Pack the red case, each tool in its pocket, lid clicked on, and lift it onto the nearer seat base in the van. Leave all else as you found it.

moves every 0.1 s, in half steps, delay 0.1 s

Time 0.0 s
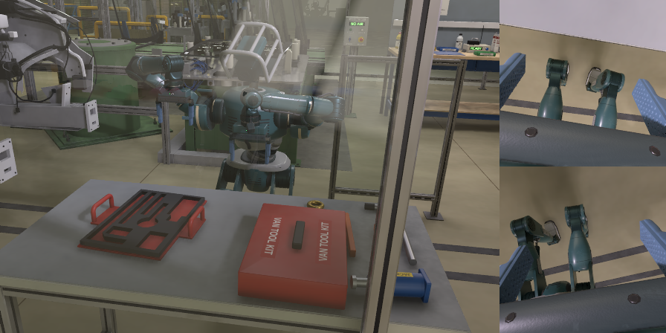C521 R436614652500600500402500522110e390573710 L505633608500600499403500522110e576591629

hold
R500496500 L500496500
R500486500e500486500 L500486500e500486500
R500472500e500470500 L500472500e500470500
R500460500e500460500 L500460500e500460500
R500450500e502456499 L500450500e498456501
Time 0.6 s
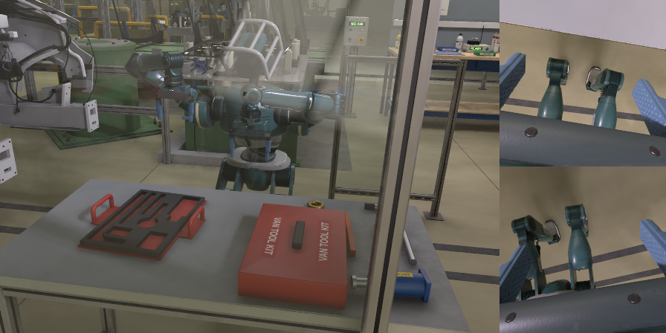C521 R436609651500600500402500522110e390570710 L505628608500600499403500522110e576588629

R500446500e502456499 L500446500e498454501
R500452500e500456500 L500452500e500456500
R500460500e500458500 L500460500e500458500
R500462500e500458500 L500462500e500458500
R500460500e500458500 L500460500e500458500
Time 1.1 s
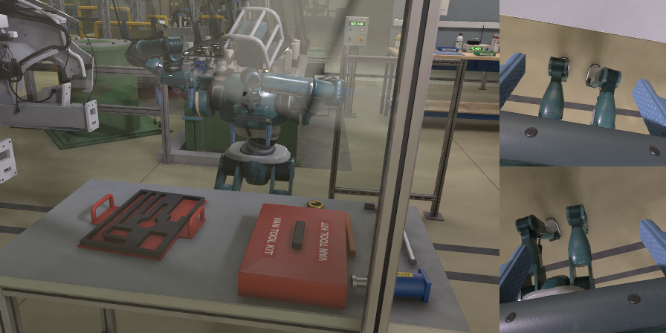C521 R436597651500600500402500522110e391558710 L505616608500600499403500522110e576576629

R500458500e500458500 L500458500e500458500
R500458500e500458500 L500458500e500458500
R500458500e500458500 L500458500e500458500
R500458500e500458500 L500458500e500458500
R500460500e500458500 L500460500e500460500
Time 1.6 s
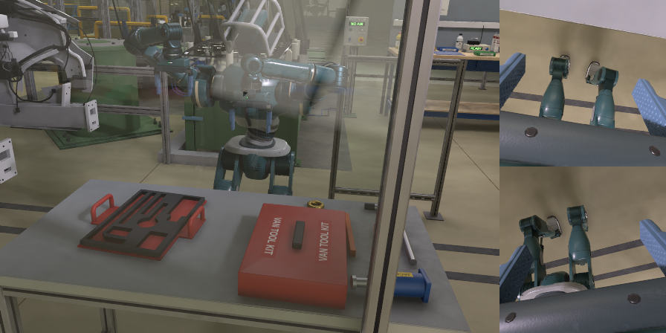C521 R436585651500600500402500522110e391547710 L505604608500600499403500522110e576565629

R500464500e498460501 L500464500e502460499
R500474500e496464499 L500474500e502466499
R500486500 L500488500
hold
R500500500
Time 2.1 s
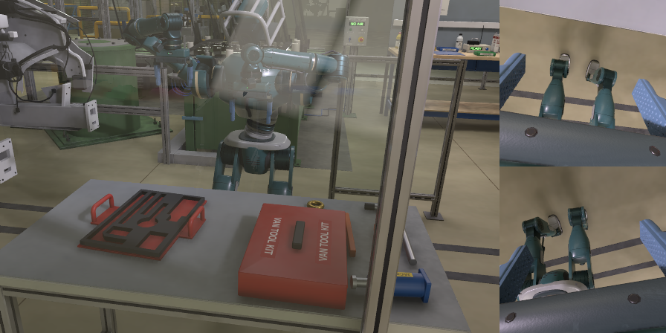C521 R436579652500600500402500522110e390537710 L505598608500600500402500522110e576556629

L500496500
hold
hold
L515494501498498501500
L535484505497496499500
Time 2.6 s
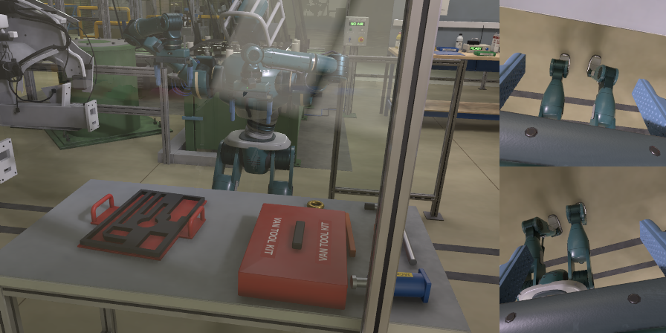C521 R436578652500600500402500522110e390538710 L505598608500600499402500522110e576556629

L559476506491488499500
L574470507485478501500
L583466509483472499500
L583466509482470497500
L583466509480470498500
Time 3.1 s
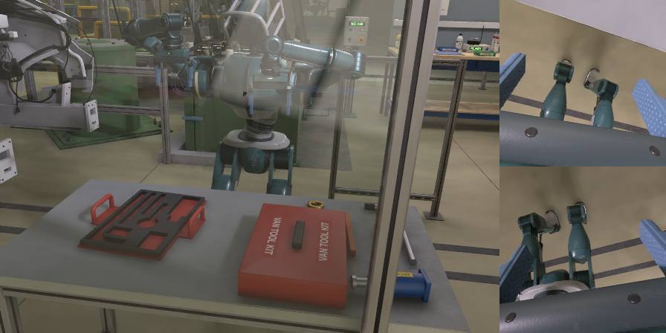C521 R436578652500600500402500522110e390538710 L523590610501599488400502505110e591554634

L585464508480470498500e567486545
L587464507480470498500
L585464508480472498500e560494548
L578468508485476499500e555490552
L570472509489480499500e545494546
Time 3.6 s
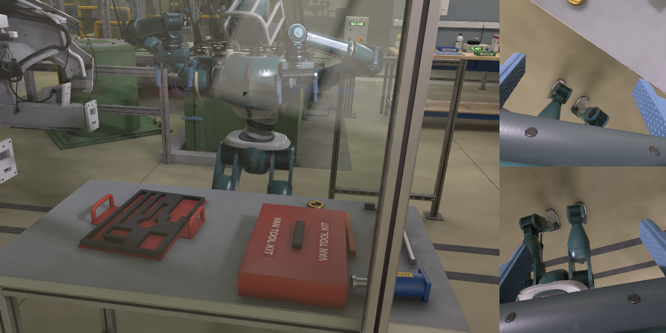C521 R436578652500600500402500522110e390538710 L546581612507595471402501478110e609552646

L551478507494488500500
L533486504497494499500
L515494501
L504498501
hold
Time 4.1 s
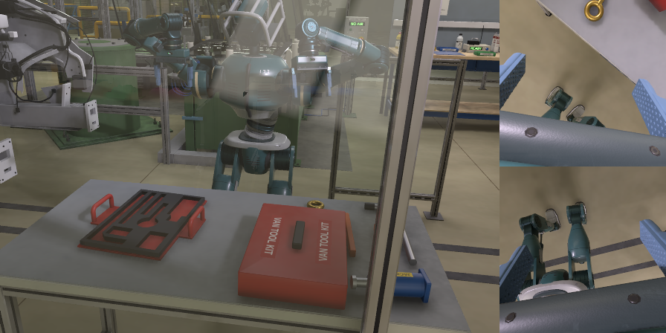C521 R436578652500600500402500522110e390538710 L556577613510594468405500470110e617552653

hold
L515510493500498500470
L534522487500496500500
L556536479503488501500
L570542475505476503500
L574544474507468502500
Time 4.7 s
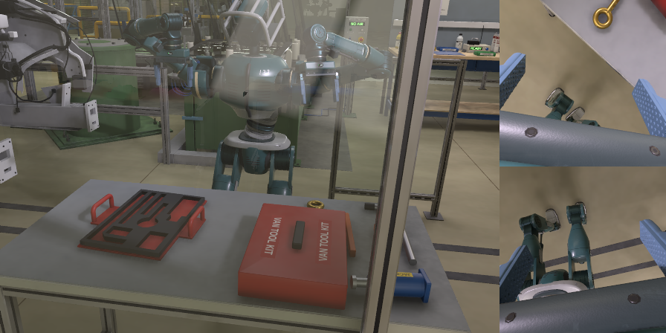C521 R436578652500600500402500522110e390538710 L564582610512595470407500464107e621556655

L568542476507464502500
L564542477506462504500
L564542477506462504500
L564540477506464504500e516518516
L564540477506464504500
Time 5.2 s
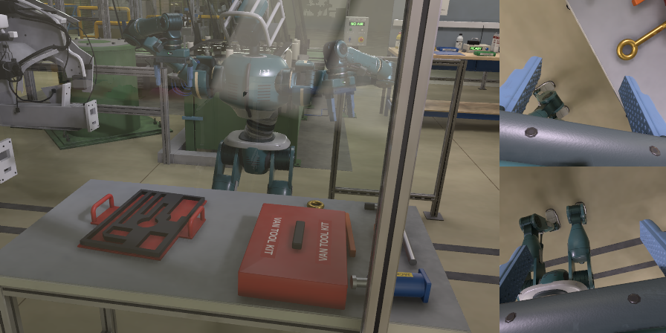C521 R436578652500600500402500522110e390538710 L582594603516597481424500435080e627565660

L562540478506462506500
L564540477506462506500
L562540478504462507500
L562540478504462505500
L562540478502464506500
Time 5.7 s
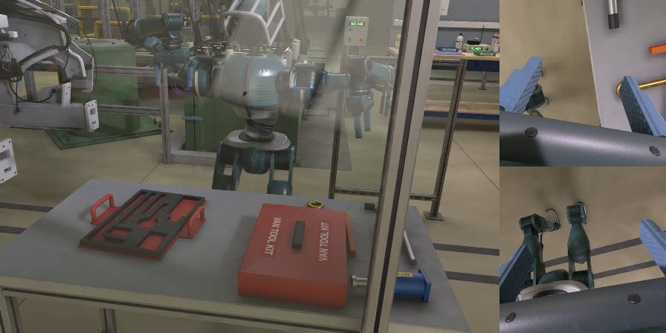C521 R436578652500600500402500522110e390538710 L599605597515599492451500413080e630570663

L561540476502464508500
L562540478502462508500
L561538476502462508500
L561540476501464508500
L561540474500464506500
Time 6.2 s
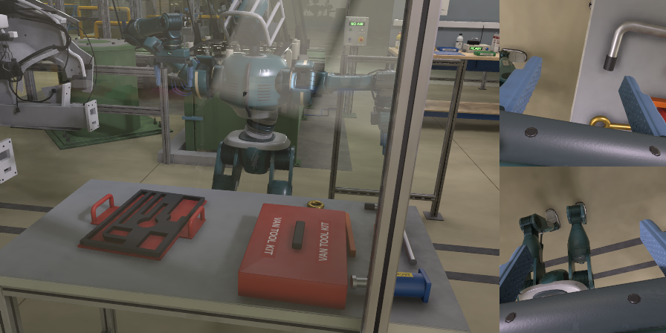C521 R436578652500600500402500522110e390538710 L616615591509600499484501401080e631573663

L561540476498462507500
L561538474498464507500e491498486
L565542473498466507500
L566542470498468507500
L560538476499478504500
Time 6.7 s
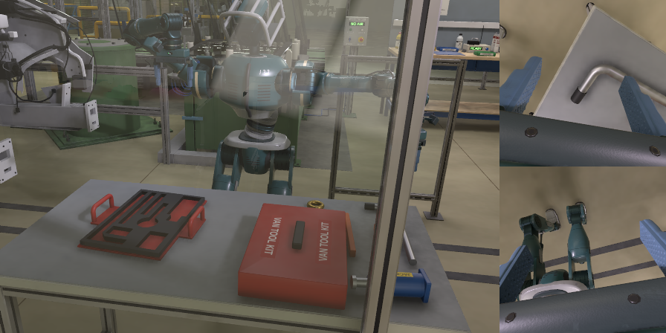C521 R436578652500600500402500522110e390538710 L633626584502600501517500401080e628574659

L544528481499488503500
L527518487
L518510492
L509504495
hold
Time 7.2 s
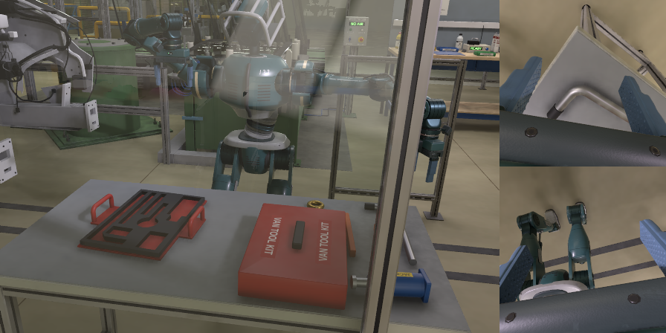C521 R436578652500600500402500522110e390538710 L642632580500600500525500403080e624576653

L500500500
hold
hold
B505503496
B515508488
B526514479
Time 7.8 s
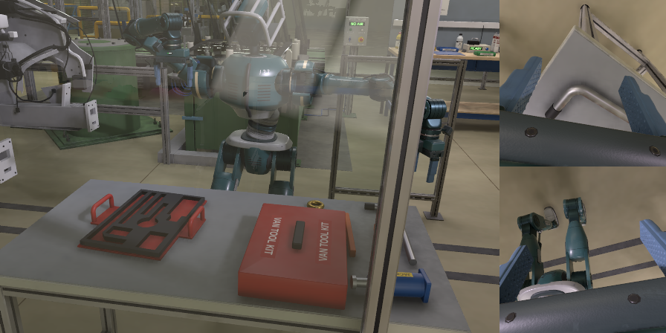C521 R435578651500600500403500523110e390538710 L642632578500600500524500403080e624576652

B535519471
B544523465
B551526459
B556529455
B558530453
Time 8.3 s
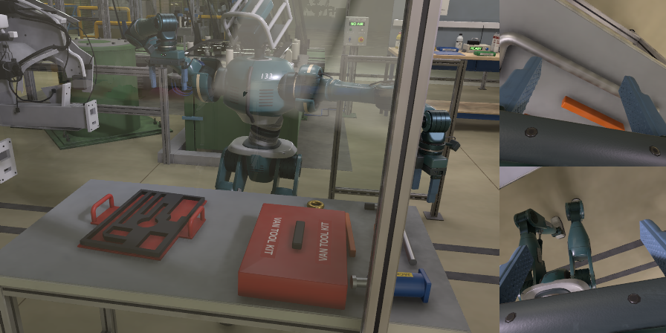C521 R433578637500600500406500535110e395538702 L628632538500600500512500401080e620576618

B559530452
B558530453
B554528456
B549525460
B542522466
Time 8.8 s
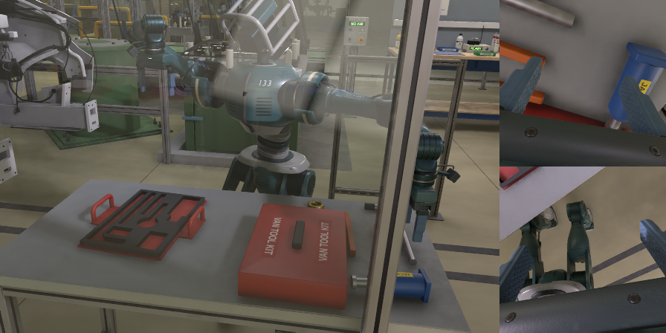C521 R426578617500600500414500550110e400538688 L601633487500600501495500400080e607576566

B533518472
B523513480
B513507489
hold
hold
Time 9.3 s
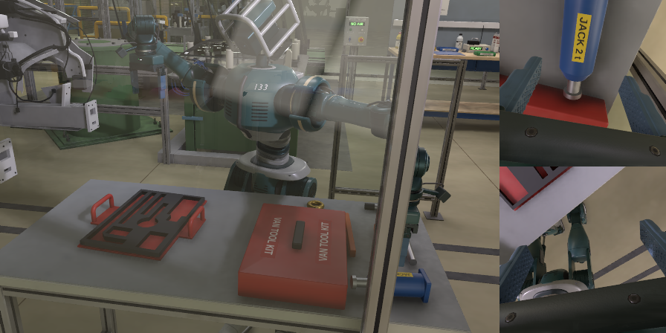C521 R422578609500600500418500557110e401538681 L586633466500600501487501401080e597576540

hold
hold
hold
hold
hold
L509520503500496500500
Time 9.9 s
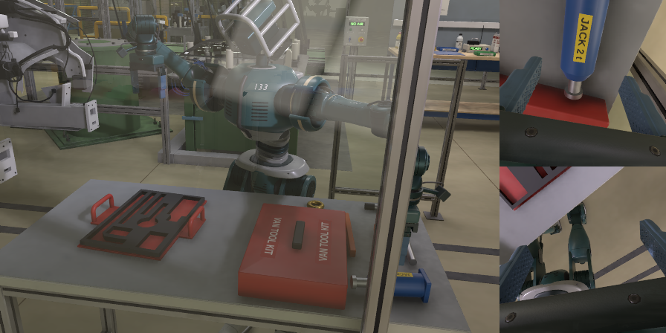C521 R422578610500600500418500557110e401538681 L587632466500600500487500401080e597576541

L516542505500492500500
L514560504500490500500
L504570501498490501500
L500572500
L501568502500498500500
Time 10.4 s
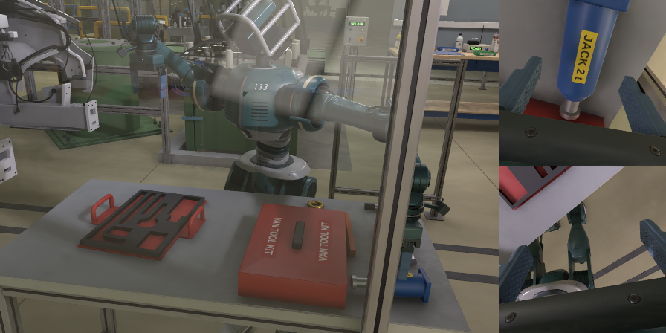C521 R422578610500600500418500557110e401538681 L589644467500600500494500400080e598580541

L500556500
L500542500
L500522500
hold
hold
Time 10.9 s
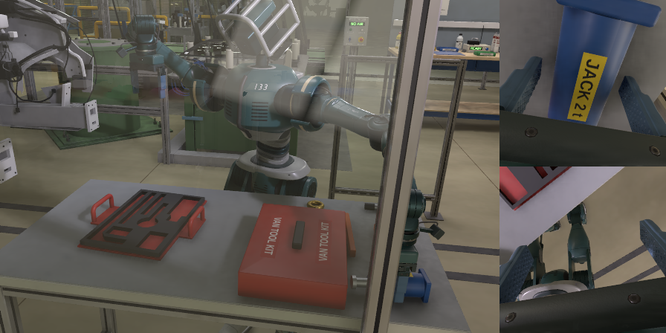C521 R422578610500600500418500557110e401538681 L589657467500600500495500400080e596585540

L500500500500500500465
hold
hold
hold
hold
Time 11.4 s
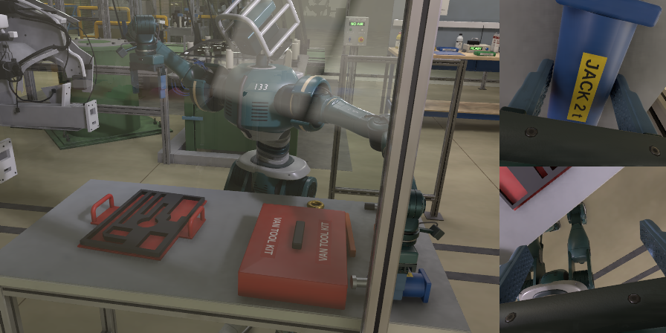C521 R422578610500600500418500557110e401538681 L589657467500600500495500400054e596585540

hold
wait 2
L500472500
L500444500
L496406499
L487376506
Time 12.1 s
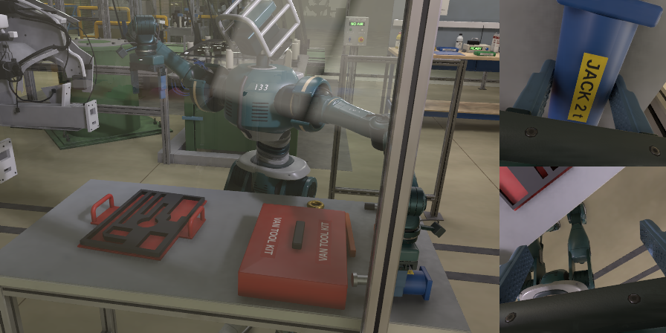C521 R422578609500600501418500557110e401538681 L589654467500600500494500400054e597584541

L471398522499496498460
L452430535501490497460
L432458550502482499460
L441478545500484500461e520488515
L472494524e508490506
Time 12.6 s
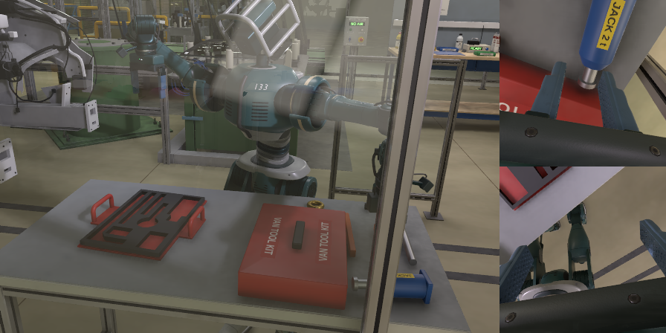C521 R422578610500600500418500557110e401538681 L579630474500600499502499400030e604577545

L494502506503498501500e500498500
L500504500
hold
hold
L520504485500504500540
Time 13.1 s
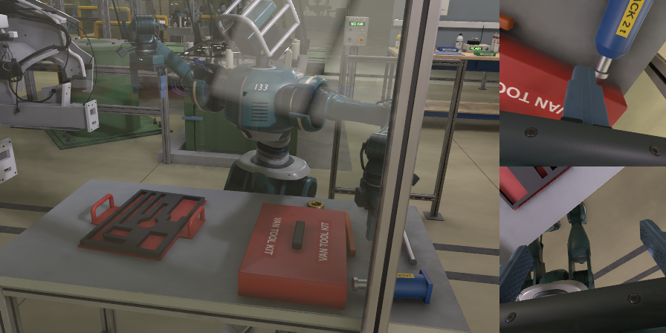C521 R422578610500600500418500557110e401538681 L576630477500600500505500400000e605576546

L542510467500508500540
L560518453500510500540
L565526449500512500540
L547536464499510498540
L523540482497504499540
